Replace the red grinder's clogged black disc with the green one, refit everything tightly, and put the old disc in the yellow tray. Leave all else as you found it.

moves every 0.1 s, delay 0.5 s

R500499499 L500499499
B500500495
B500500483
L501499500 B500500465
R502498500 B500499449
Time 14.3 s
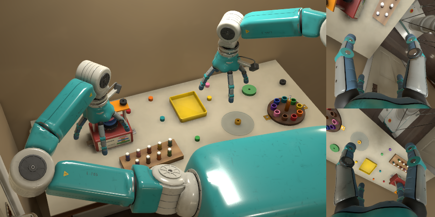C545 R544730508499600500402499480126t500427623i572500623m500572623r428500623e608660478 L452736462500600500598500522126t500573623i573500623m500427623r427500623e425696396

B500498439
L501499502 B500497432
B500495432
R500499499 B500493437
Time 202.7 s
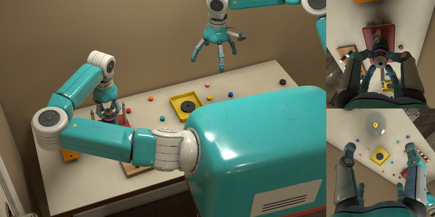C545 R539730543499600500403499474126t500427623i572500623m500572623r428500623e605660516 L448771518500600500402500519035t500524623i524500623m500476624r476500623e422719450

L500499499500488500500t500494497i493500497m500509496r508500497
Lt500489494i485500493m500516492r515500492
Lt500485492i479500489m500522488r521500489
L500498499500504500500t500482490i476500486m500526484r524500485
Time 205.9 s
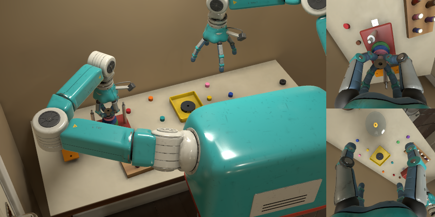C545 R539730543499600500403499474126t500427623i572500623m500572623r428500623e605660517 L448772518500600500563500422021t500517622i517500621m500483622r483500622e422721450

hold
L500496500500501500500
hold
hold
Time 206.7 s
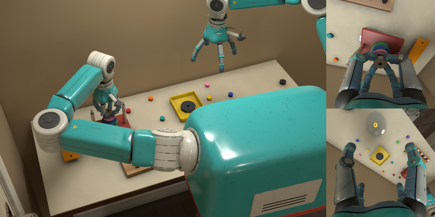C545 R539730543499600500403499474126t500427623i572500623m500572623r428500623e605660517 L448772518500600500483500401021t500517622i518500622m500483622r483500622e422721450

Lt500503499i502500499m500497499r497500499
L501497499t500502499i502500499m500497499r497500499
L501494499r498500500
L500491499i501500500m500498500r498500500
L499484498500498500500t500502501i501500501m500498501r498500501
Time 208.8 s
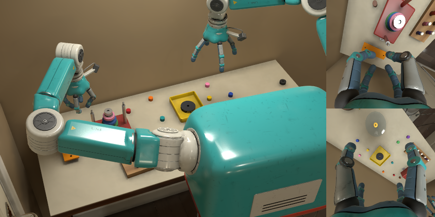C545 R539730543499600500403499474126t500427623i572500623m500572623r428500623e605660516 L424758510500600500596500526035t500524623i524500623m500476623r476500623e422709437

L489522496500442500500
L491523497500443500500
L493524497499442500500t500505500i505500500m500495500r495500500
L495525497499442500500t500513500i514500500m500487500r486500500
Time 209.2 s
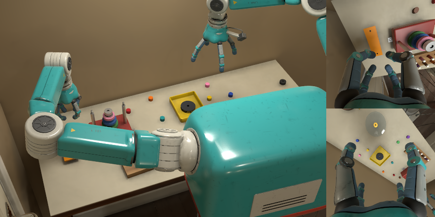C545 R539730543499600500403499474126t500427623i572500623m500572623r428500623e605660516 L415765507500600500542500591035t500524623i524500623m500476623r476500623e422710434

L496524498500445500500t500520500i521500500m500479500r479500500
L498522499500456500500t500523500i524500500m500476500r476500500
L499520499500468500500i518500500r482500500
L500514499500483500500e500501502
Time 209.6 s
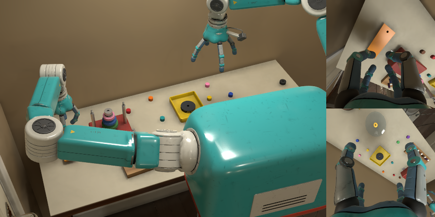C545 R539730543499600500403499474126t500427623i572500623m500572623r428500623e605660516 L411776505500600500459500591037t500525623i525500623m500475623r476500623e421712434

L500509499e500500501
L500504500
L501503500500500500500
hold
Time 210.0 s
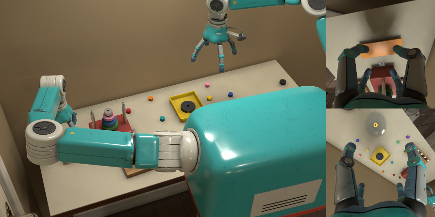C545 R539730543499600500403499474126t500427623i572500623m500572623r428500623e605660516 L410786505500600500411500546084t500549623i548500623m500452623r452500623e421716435

L500499499
hold
hold
L500505499
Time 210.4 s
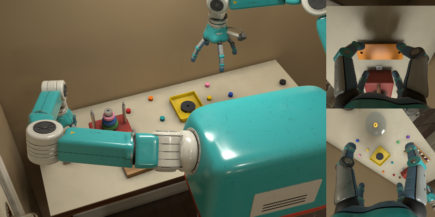C545 R539730543499600500403499474126t500427623i572500623m500572623r428500623e605660517 L410790505500600500409500541091t500552623i552500623m500448623r448500623e421717436

L500512499
L501518499
L501520499
L500516499
L500510500t500494500i495500500m500504500r504500500
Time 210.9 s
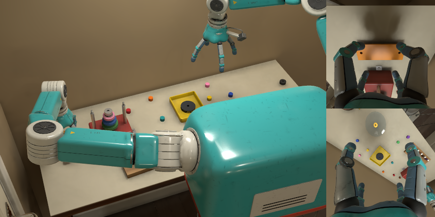C545 R539730543499600500403499474126t500427623i572500623m500572623r428500623e605660517 L410791505500600500409500541091t500552623i552500623m500448623r448500623e421717436

L501506500t500487500i487500500m500512500r512500500
L500503499m500512500r512500500
Lt500491500i494500500m500510500r511500500
Lt500499500i494500500r507500500
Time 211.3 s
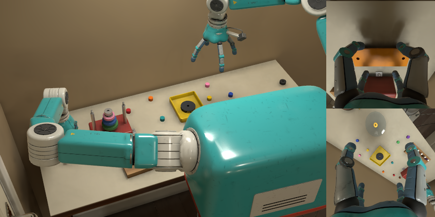C545 R539730543499600500403499474126t500427623i572500623m500572623r428500623e605660517 L410799505500600500409500541091t500552623i552500623m500448623r448500623e421721437

Lt500494499i486500498m500514498r514500498
Lt500488497i478500495m500521495r522500495
Lm500520496
L501495500r520500496
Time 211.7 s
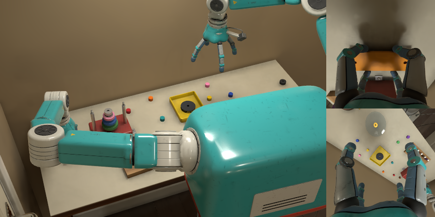C545 R539730543499600500403499474126t500427623i572500623m500572623r428500623e605660517 L410801505500600500409500541074t500543624i544500623m500456623r455500623e421722438

L501490500i480500496
L500480500
L500471499
L500456499
L500444499
L502439500500502500500
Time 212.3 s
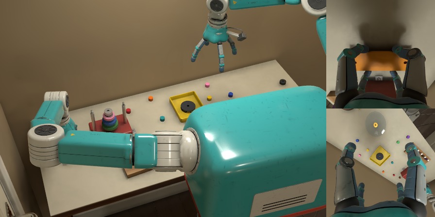C545 R539730543499600500403499474126t500427623i572500623m500572623r428500623e605660517 L410800505500600500409500541071t500542623i542500623m500458623r457500623e421721437

L506441501500508500500
L520450506500525500500
L536461511500542500500
L549474516500552500500
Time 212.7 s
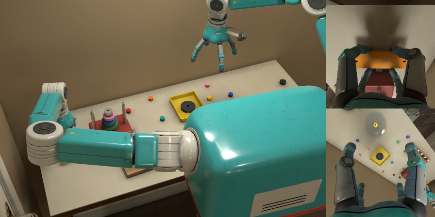C545 R539730543499600500403499474126t500427623i572500623m500572623r428500623e605660517 L410785505500600500409500541069t500541622i540500623m500459623r459500623e421714434

L555485518500555500500i482501496m500518496r517501496
L555495518500557500500i482501496r517501496e501507529
L550501516500556500500i482501496r517501496e502508529
L538504511500549500500i482501497r517502497
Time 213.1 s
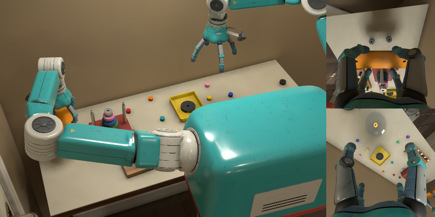C545 R539730543499600500403499474126t500427623i572500623m500572623r428500623e605660517 L416762507500600500423500563069t500541622i540500623m500459623r459500623e422708435

L524507507500538499500i482502497r517502497
L512507503501522499500i482502496r517502496
L504507501i482502496r517502496
L501504499i482502496r517502496
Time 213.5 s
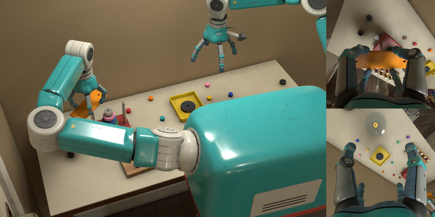C545 R539730543499600500403499474126t500427623i572500623m500572623r428500623e605660517 L439757515500600500495500600069t500541622i540500622m500459623r459500623e422711446

L500503499i482502497r517502496
L500501499500500500500i482502497r517502496
Li482502497r517502496
Li482502496r517502496
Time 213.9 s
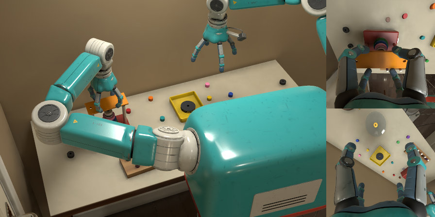C545 R539730543499600500403499474126t500427623i572500623m500572623r428500623e605660516 L448761518500600500541500591069t500541622i540500623m500459623r459500623e422714450

Li482502496r517502496
Li482502496r517502496
L500498500497500499500i482503497r517503496
L500498500494501499500i482503497r517503496
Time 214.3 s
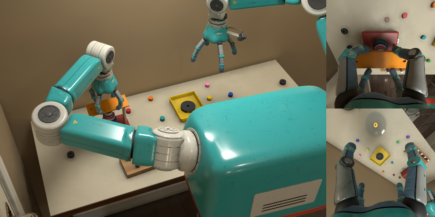C545 R539730543499600500403499474126t500427623i572500623m500572623r428500623e605660517 L448762518500600500541500591069t500541622i540500623m500459623r459500623e422715450

L500498501493501499500i482503497r517503496
L500499501493501498500i482503496r517503496
L501499501494501498500i482503496r517503496
L501499500495501499500i482503496r517503496
L500499499497501500500i482503496r517503496
L500500499i482503496r517503496
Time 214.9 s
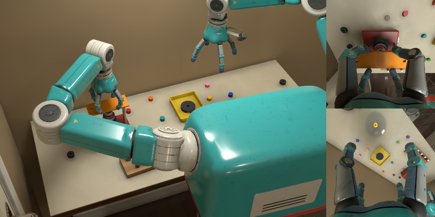C545 R539730543499600500403499474126t500427623i572500623m500572623r428500623e605660517 L448762518501600494541504591069t500541622i540500623m500459623r459500623e423716454

L500501499i482503496r517503496
L500502499i482503496r517503496
Li482503496r517503496
Li482504496m501518496r517504496
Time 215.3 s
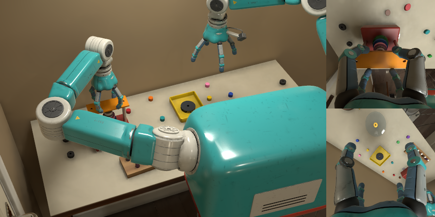C545 R539730543499600500403499474126t500427623i572500623m500572623r428500623e605660517 L448762518504599486543511590069t500541622i540500623m500459623r459500623e424717457

Li482504496m501518496r517504496
Li482504496m501518496r517504496
L501499499i482504496m501518496r517504496
L501501499i482504496m501518496r517504496
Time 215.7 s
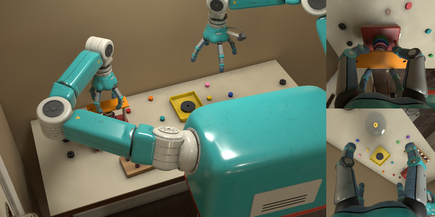C545 R539730543499600500403499474126t500427623i572500623m500572623r428500623e605660517 L448763518503599485543512590069t500541622i540500623m500459623r459500623e424717457

L500503499i482504496m501518496r517504496
L500504499i482504496m501518496r517504496
L500504499i482504496m501518496r517504496
L501503499i482504496m501518496r517504496
L501502499i482504496m501518496r517504496
Li482504496m501518496r517504496
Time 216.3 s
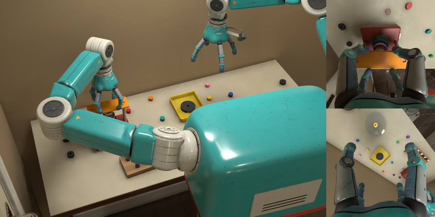C545 R539730543499600500403499474126t500427623i572500623m500572623r428500623e605660517 L448764518503599486543512590069t500541622i540500623m500459623r459500623e424718457

Lt500489499i482504496m501518496r517504496
Li482504496m501518496r517504496
L500499499i482504496m501518496r517504496
Lt500489498i482504496m501518496r517504496
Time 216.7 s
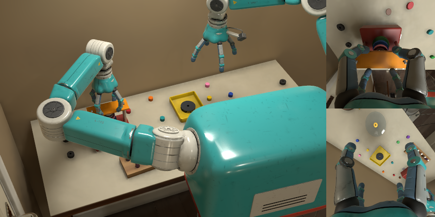C545 R539730543499600500403499474126t500427623i572500623m500572623r428500623e605660517 L448766518503599486543512590069t500541622i540500623m500459623r459500623e424718457

Li482504496m501518496r517504496
Li482504496m501518496r517504496
Li482504496m501517496r517504496
Lt500490498i482504496m501517496r517504496
Li483503496m501517496r516503496
Lt500495500i492502499m500508499r508502499
Lt500500501i500500501m500499500r499500500
Lt500502500i501500500m500498500r498500500
L500499499t500503500i502500500m500497500r497500500
Lt500504500i504500500m500496500r496500500
Lt500508500i509500500m500492500r492500500
L501498499t500506500m500494500
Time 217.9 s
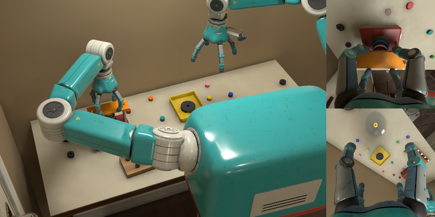C545 R539730543499600500403499474126t500427623i572500623m500572623r428500623e605660517 L448766518504599486543511590070t500542623i541500623m500459623r459500623e424718457

hold
Li502500500
L500498499500499500500m500499500
L500496499r499500500
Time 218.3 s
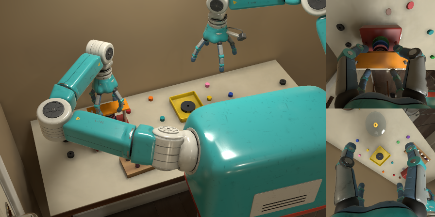C545 R539730543499600500403499474126t500427623i572500623m500572623r428500623e605660517 L448766518503599486543512590079t500547623i545500623m500454623r455500623e424718457

L500493500500500500500
L499488500501500500500
L498483499502499500500t500499500i499500500m500501500r501500500
L487482497503490502500t500491500i491500500m500509500r509500500
L472485496505475504500t500488500i488500500m500512500r512500500
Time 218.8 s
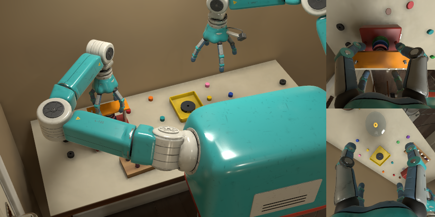C545 R539730543499600500403499474126t500427623i572500623m500572623r428500623e605660517 L448766518503599485542512590087t500550623i550500623m500450623r450500623e424718457

L457490495506460505500i488500500m500512500r512500500
L447496494505449505500t500489500i488500500m500512500r512500500
L442506493504444504500t500488500i488500500m500512500r512500500
L443516494503443503500t500488500i488500500m500512500r512500500
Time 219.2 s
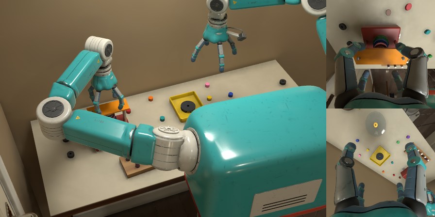C545 R539730543499600500403499474126t500427623i572500623m500572623r428500623e605660517 L447761518503599487540510591086t500550623i550500623m500450623r450500623e423716455

L451529494502447502500t500496499i493500499m500507499r507500499
L461543495501452501500t500497500i497500500m500504500r503500500
L476550497500466500500t500496499i495500499m500506499r505500499
L490549499500483500500t500490497i488500496m500512496r512500496
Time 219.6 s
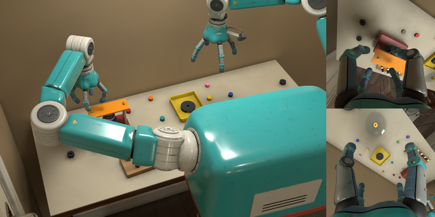C545 R539730543499600500403499474126t500427623i572500623m500572623r428500623e605660517 L427758516501600497477504597058t500536623i536500623m500464623r464500623e422712445

L498540499500494501500t500498499i496500499m500504499r504500499
L501527499t500502501i502500501m500497501r498500501
L501517499
L501511499
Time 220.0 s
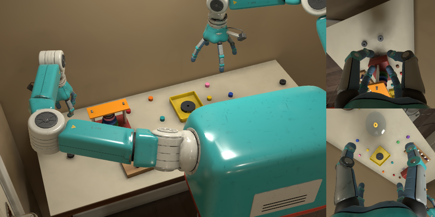C545 R539730543499600500403499474126t500427623i572500623m500572623r428500623e605660517 L407773514501600499417501555041t500528623i527500623m500473623r473500623e421717443

L501506500
L500503500
hold
L500499499
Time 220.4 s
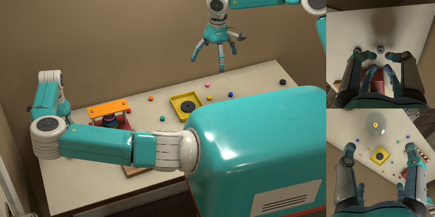C545 R539730543499600500403499474126t500427623i572500623m500572623r428500623e605660517 L406789513500600499412500547033t500524622i523500622m500477622r477500622e421723444

hold
hold
L501505499
L501512499
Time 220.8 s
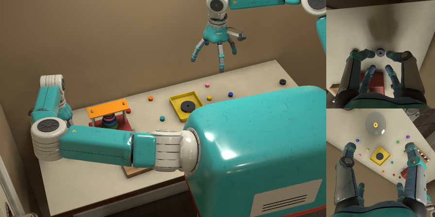C545 R539730543499600500403499474126t500427623i572500623m500572623r428500623e605660517 L406792514500600499412500547037t500526623i525500623m500475623r475500623e421724445

L501518499
L501519499501500499500
L501516500
L500510500500500500500t500496500i496500500m500504500r504500500
L500505500t500495500m500505500
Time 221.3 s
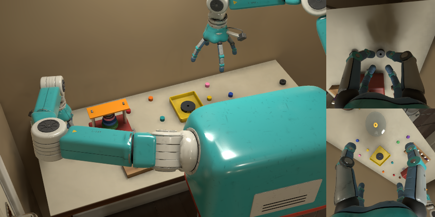C545 R539730543499600500403499474126t500427623i572500623m500572623r428500623e605660517 L406795513500600499412500547037t500526623i525500623m500475623r475500623e421725445

L500503499t500495500i495500500m500505500r505500500
Lt500495500i495500500m500505500r505500500
Lt500495500i495500500m500505500r505500500
Li495500500r505500500
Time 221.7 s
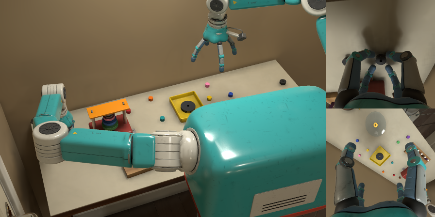C545 R539730543499600500403499474126t500427623i572500623m500572623r428500623e605660517 L406803514500600500412501548034t500524623i524500623m500476623r476500623e421729446

Lt500496498i493500497m500507497r507500497
Lt500491495i487500493m500514492r513500493
Lt500487493i482500490m500519489r518500490
Lr518500490
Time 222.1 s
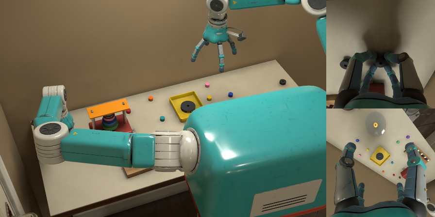C545 R539730543499600500403499474126t500427623i572500623m500572623r428500623e605660517 L406803513500600500412500548024t500518623i519500623m500481623r481500623e421729446

hold
Li483500491m500518491
hold
hold
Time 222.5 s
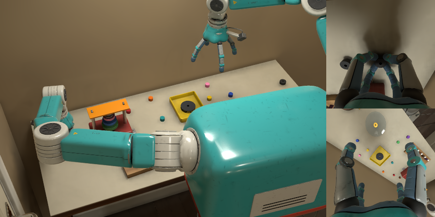C545 R539730543499600500403499474126t500427623i572500623m500572623r428500623e605660517 L406803513500600500412500548019t500516622i516500622m500484622r484500622e421729446

L501495499
L501490499
L500482500500499500500
L501473500500497500500
L504459500500493500500
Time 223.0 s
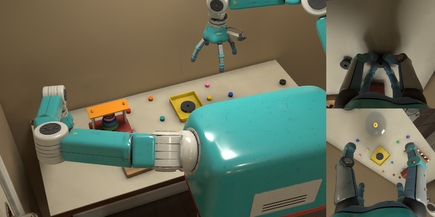C545 R539730543499600500403499474126t500427623i572500623m500572623r428500623e605660517 L406803513500600500412500548019t500516622i516500622m500484622r484500622e421729446

L508447500500489500500
L514442501500484500500
L522442503500480500500e501476499
L530446504500475500500e502478501
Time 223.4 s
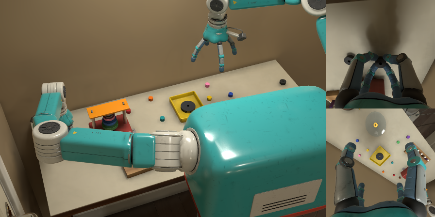C545 R539730543499600500403499474126t500427623i572500623m500572623r428500623e605660517 L406796514500600500411500546019t500516622i516500622m500484622r484500622e421726445

L538451505500471500500
L546461506499468500500t500487493i482500490m500519490r519500490
L552469508499468500500t500486492i481500489m500520489r520500489
L557480508499470500500
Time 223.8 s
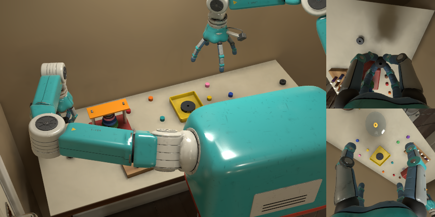C545 R539730543499600500403499474126t500427623i572500623m500572623r428500623e605659517 L413773515500600500403500524019t500516622i516500622m500484622r484500622e421716443

L559490508500474499500
L555500508500479499500
L548507507500484500500
L535511505500489500500
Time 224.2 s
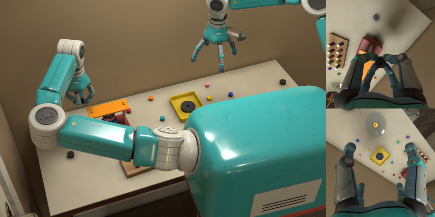C545 R539730543499600500403499474126t500427623i572500623m500572623r428500623e605660517 L432756518499600500402500479019t500516622i516500622m500484622r484500622e422710447

L521511502500493499500
L509510500500496499500
L503508499
L500505499
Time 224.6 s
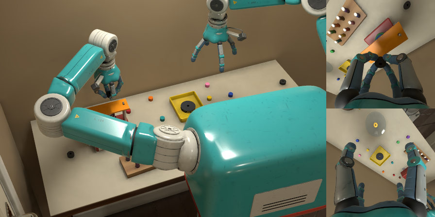C545 R539730543499600500403499474126t500427623i572500623m500572623r428500623e605660517 L456755522499600500414500449019t500516622i516500622m500484622r484500622e424712458

L500502500
hold
L500499499
hold
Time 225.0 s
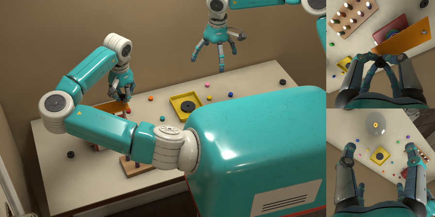C545 R539730543499600500403499474126t500427623i572500623m500572623r428500623e605660517 L461760523500600500417500444019t500516622i516500622m500484622r484500622e425715461

hold
L500499499
L500501500500502500500
L500503500500504500500
L500504499
L500504499
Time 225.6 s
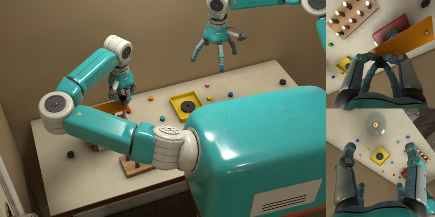C545 R539730543499600500403499474126t500427623i572500623m500572623r428500623e605660517 L461761523500600500417500444019t500516622i516500622m500484622r484500622e425715460

L500504499
L500503499
L500501499
hold
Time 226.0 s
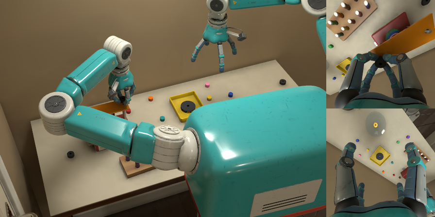C545 R539730543499600500403499474126t500427623i572500623m500572623r428500623e605660517 L461762523500600500415500447019t500516622i516500622m500484622r484500622e425716460

hold
L500500499500524500500
L500500499501548500500
L500500499501557500500
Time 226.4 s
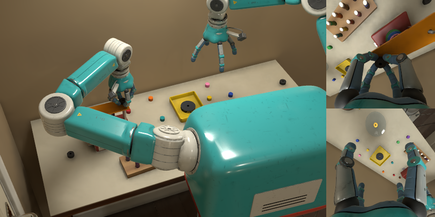C545 R539730543499600500403499474126t500427623i572500623m500572623r428500623e605660517 L461764523500600500415500447019t500516622i516500622m500484622r484500622e425717460

L500500499500559500500e501499501
L501500499500558501500
L501500499500559500500
L500500499500558500500
L500500499500558500500
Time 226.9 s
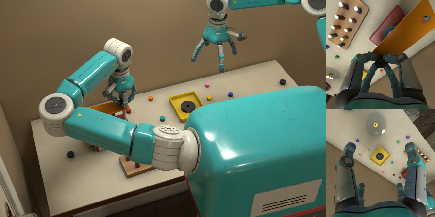C545 R539730543499600500403499474126t500427623i572500623m500572623r428500623e605660517 L461764523500600501401500489019t500516622i516500622m500484622r484500622e425717460

L500499499500559500500
L500500499500559500500
L500500499501558500500
L500499499501558500500
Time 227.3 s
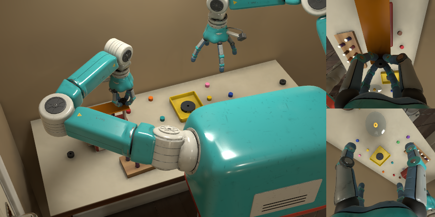C545 R539730543499600500403499474126t500427623i572500623m500572623r428500623e605660517 L461764523500600500427500568019t500516622i516500622m500484622r484500622e425717460

L500499499500558500500
L500500499500558500500
L500499499500558500500e499498499
L500499499501558500500
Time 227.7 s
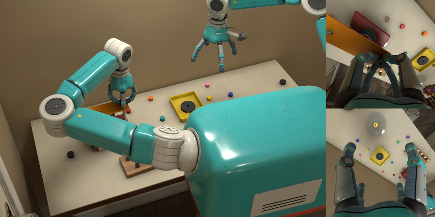C545 R539730543499600500403499474126t500427623i572500623m500572623r428500623e605660517 L461764523500600500504500600019t500516622i516500622m500484622r484500622e425719461

L500499499501558500500
L500499499500557500500
L500499499500558500500
L500499499500558500500t500489494i484501492m500517491r516501491
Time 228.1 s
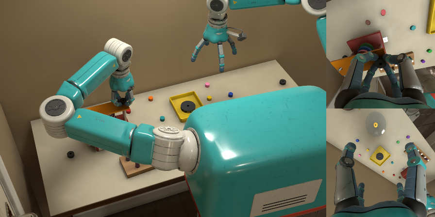C545 R539730543499600500403499474126t500427623i572500623m500572623r428500623e605660517 L461764523500600500579500561019t500516622i516500622m500484622r484500622e425719461

L500499499501558500500i484501492r517501491
L500499499501558500500i484501492r517501491
L500499499500558500500i484501492r517501491
L500499500500558500500t500492496i488501494m500513494r513501494
